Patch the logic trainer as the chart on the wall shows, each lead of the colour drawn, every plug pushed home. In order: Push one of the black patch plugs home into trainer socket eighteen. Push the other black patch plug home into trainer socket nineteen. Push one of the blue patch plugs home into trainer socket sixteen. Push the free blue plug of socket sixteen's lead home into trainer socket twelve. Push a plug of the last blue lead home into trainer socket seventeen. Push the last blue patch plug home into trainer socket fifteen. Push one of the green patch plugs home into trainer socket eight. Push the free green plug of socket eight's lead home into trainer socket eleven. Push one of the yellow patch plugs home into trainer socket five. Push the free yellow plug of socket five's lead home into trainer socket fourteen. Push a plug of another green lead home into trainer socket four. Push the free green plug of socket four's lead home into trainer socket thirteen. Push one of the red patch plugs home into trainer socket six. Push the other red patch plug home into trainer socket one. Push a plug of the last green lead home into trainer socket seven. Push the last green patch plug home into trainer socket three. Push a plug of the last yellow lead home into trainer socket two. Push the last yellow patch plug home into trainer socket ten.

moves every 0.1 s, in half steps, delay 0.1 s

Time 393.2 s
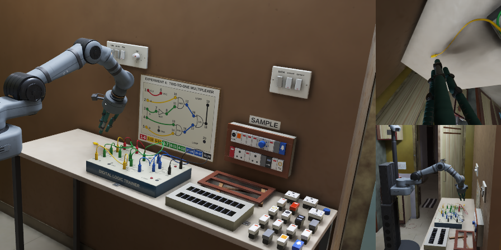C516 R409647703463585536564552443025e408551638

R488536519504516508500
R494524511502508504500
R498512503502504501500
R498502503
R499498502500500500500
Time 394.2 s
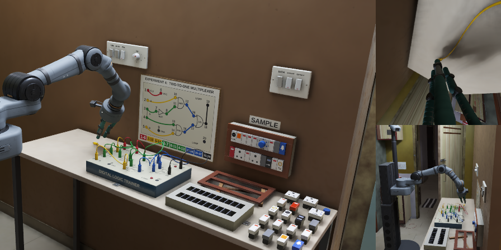C516 R406654707462583542555556438025e407556640

R477520518495498496500
R470528523495498494500
R473528522496498495500
R481526516497498498500
R492524507
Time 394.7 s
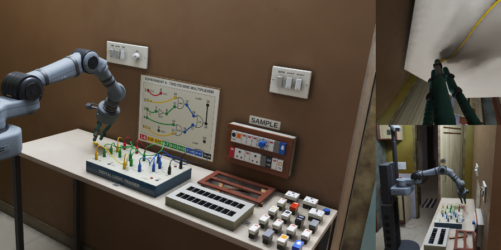C516 R400660712464585538558552438025e402562645

R496522502
R499518502
R499516502
hold
hold
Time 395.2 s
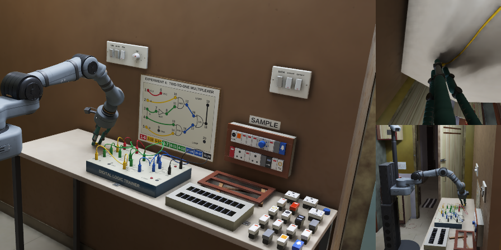C516 R399665713464585537558552438025e402565646

hold
hold
R500502500498500499475
hold
R500502500
hold
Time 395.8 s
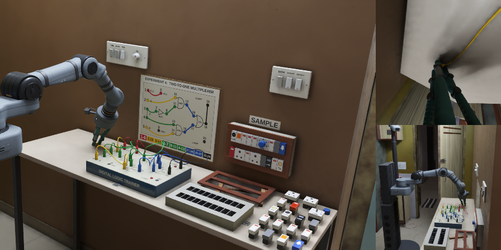C516 R399666713465586537559551437017e402565646

hold
hold
hold
hold
hold
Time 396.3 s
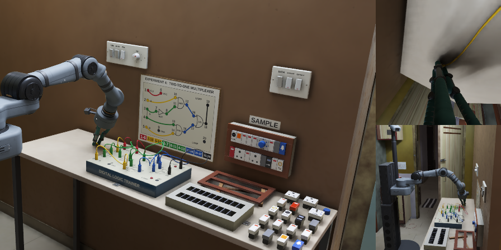C516 R399666713465586537559551437015e402565646

hold
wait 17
R500490500
R500478500
R505464496498500496500
R509454492492498491500
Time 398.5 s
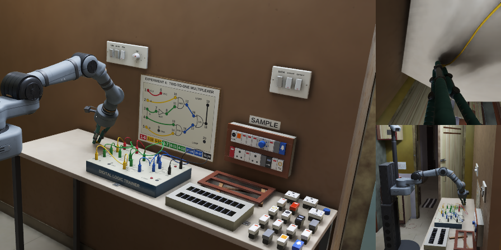C516 R400661713466586537559550437014e401561646

R516448485485496484500
R527448478480494477500
R537450468476494475500
R546456462476494472500
R552462457476494472500
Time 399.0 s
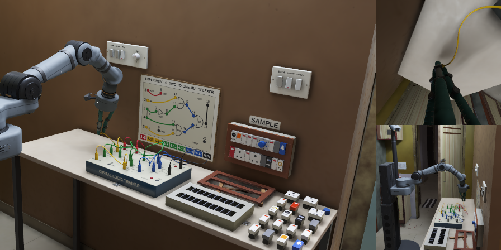C516 R407649707481596522569529434014e397552645

R556466455476494472500
R560472450474494471500
R562476447474494471500
R566482442474494471500
R570484440474494471500
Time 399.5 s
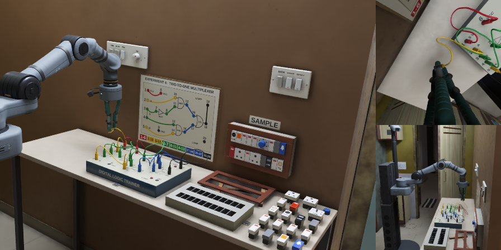C516 R422641694505600500576496435014e393547644

R571484438476494469500
R570482440476494469500
R570482440474494471500
R570484440476496472500
R571484438476496472500
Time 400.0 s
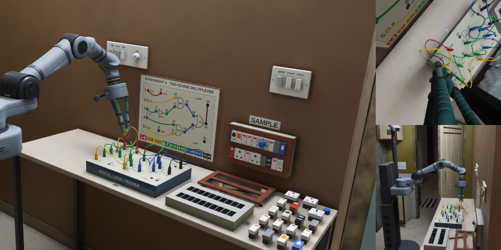C516 R443635676534591478573460445014e393546644

R571482438474494471500
R570482440474494471500
R569484441476494469500
R565490444477494470500
R558502449479496474500
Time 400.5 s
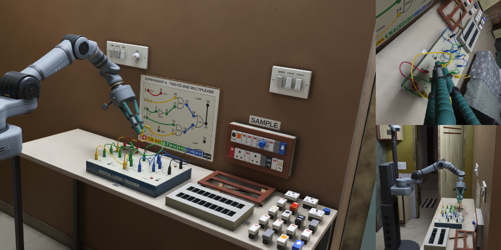C516 R461631660558573463561431461014e394547643

R544526461484496481500
R529548474490498487500
R514558488
R504558498
R500544500
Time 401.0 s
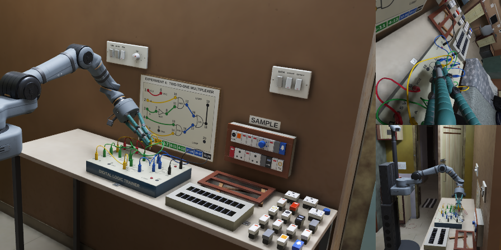C516 R468643654565563458554423468014e398558646

R500528500
R500514500
hold
hold
hold
hold
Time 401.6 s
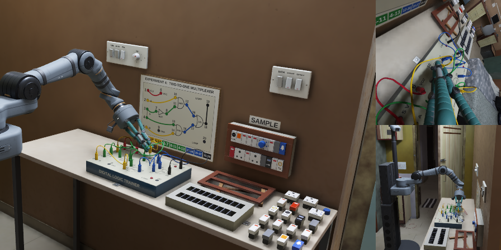C516 R468646654565564458555423468014e398560647

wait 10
R501506498498500499500
R501514498498500496500
R500516500498500496500
R500514500
R500512500
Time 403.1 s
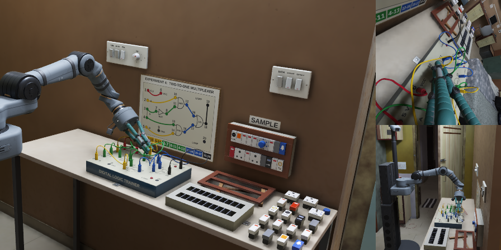C516 R468649654566562457553421469014e398564648

R500510500
R500508500500500500500
hold
hold
hold
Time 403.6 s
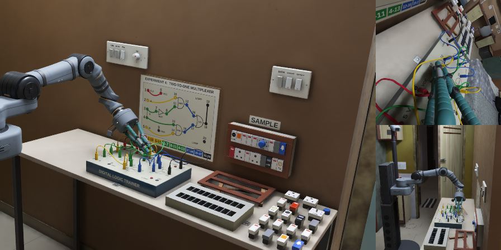C516 R468650654567561457552421469014e398565648

hold
R501506498502500504500
R501506498502500507500
R501506498506500512500
R500508500509500514500
R500508500513500520500
R499508502515500524500
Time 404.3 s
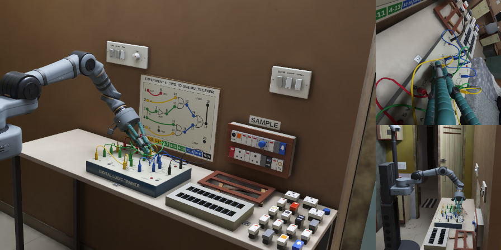C516 R469651654562567460557426466015e400561646

R499508502515500524500
R498508503511500518500
R498510503508500513500
R498512503506500509500
hold
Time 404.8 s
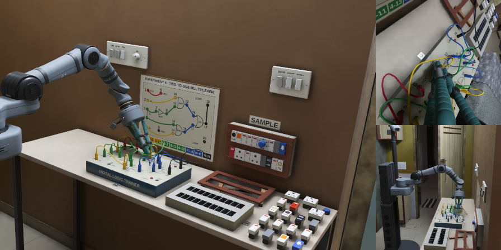C516 R469651654550580468569441458015e406554640

hold
R498508503
R498502503502498504510
R499500502506498509506
R499498502508500513500
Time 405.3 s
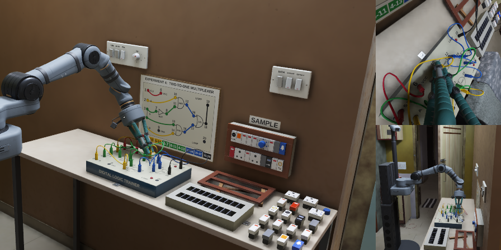C516 R468651654548582469570443458018e406553639

R501494498511502518500
R503494500516500525500
R507494498518500529500
R506492495518502529500
R505490496518502529500
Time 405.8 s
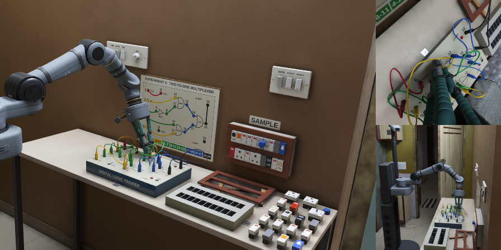C516 R469650653530593480579464451021e415548630

R505488496518502529500
R506490495520502527500
R506492495518500526500
R505494496514500521500
R501496498511500516500
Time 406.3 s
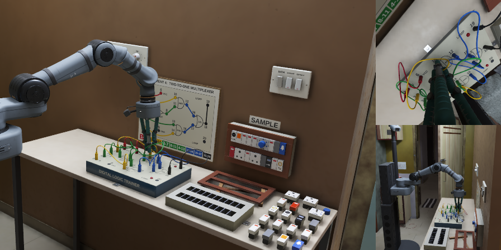C516 R470647652506600496584493446021e426549620

R500496500506500509500
hold
hold
R500502500500502500479
hold
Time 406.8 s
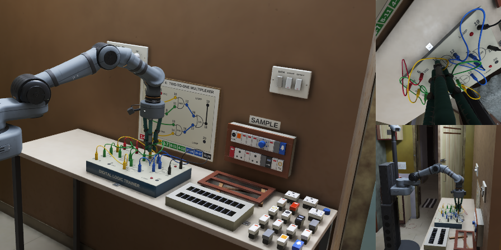C516 R470646652500600499584500446021e428550619

R501500498500500500500
hold
hold
hold
hold
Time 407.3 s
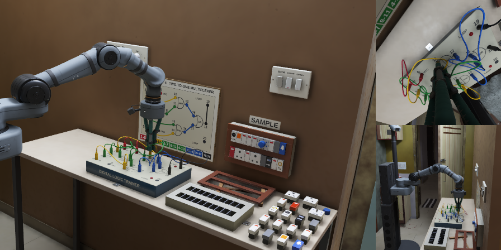C516 R470646652500600499584500446006e428550619

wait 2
R500502500
hold
R500504500
R500506500
R500512500
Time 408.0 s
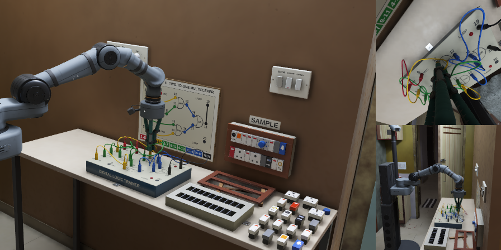C516 R470646652500600499584500446005e428550619

R500520500
R500528500
R500534500
R499538502
R500540500
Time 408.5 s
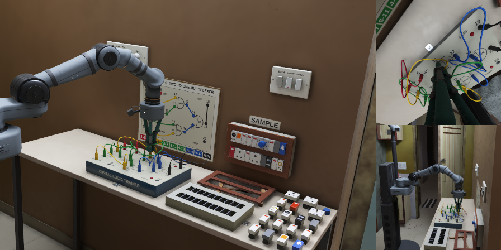C516 R470648652501600500584499446005e428551619

R500546500
R500552500
R500554500
hold
hold
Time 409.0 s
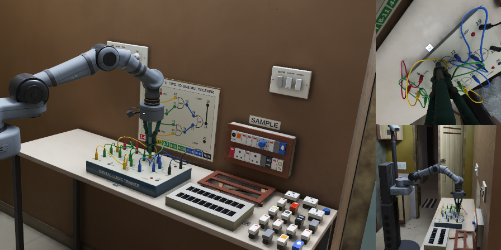C516 R470648652501600500584499446006e428552619

R500528500
R500510500498500503516
R500504500
R500502500
hold
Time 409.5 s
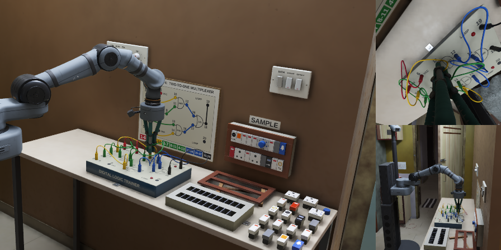C516 R470648652500600500584500446006e428551619

hold
R500500500
R500500500
R499494502
R496484502
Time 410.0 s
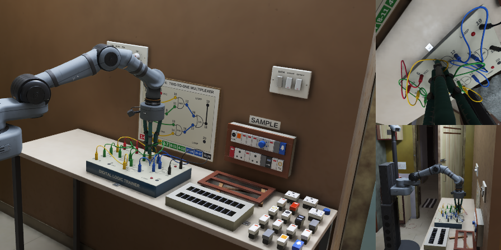C516 R470648652500600499584500446022e428551619

R495472504
R495464504
R498452503
R500440500500500500503
R501424498
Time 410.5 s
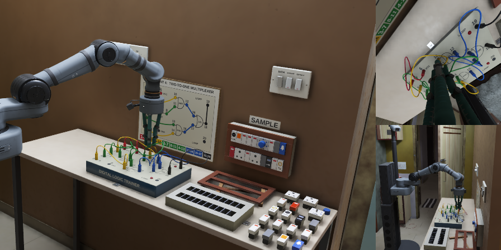C516 R469638653500600500584500446022e426545618

R504414498
R503412500
R501416498
R501426498
R501442498
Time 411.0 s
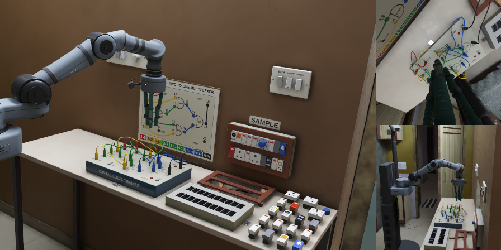C516 R470615652501600500584499446025e424540615

R500462500
R500480500
R500492500
hold
hold
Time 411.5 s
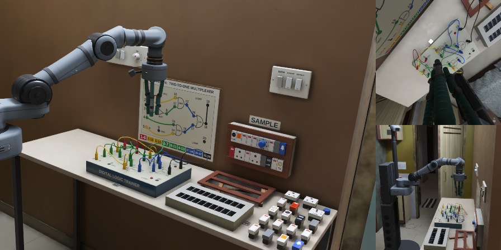C516 R470607652500600500584500445025e425541615

hold
hold
hold
hold
hold
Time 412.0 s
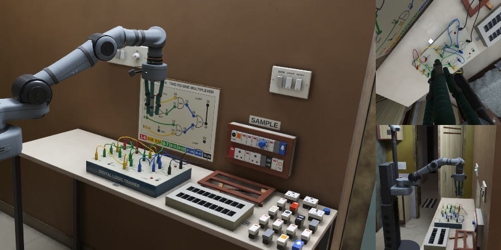C516 R470607652500600500584500445025e425541615

hold
hold
hold
hold
hold
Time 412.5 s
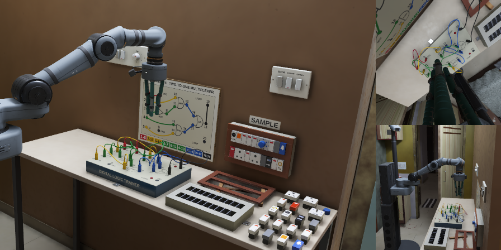C516 R470607652500600500584500445025e425541615

done
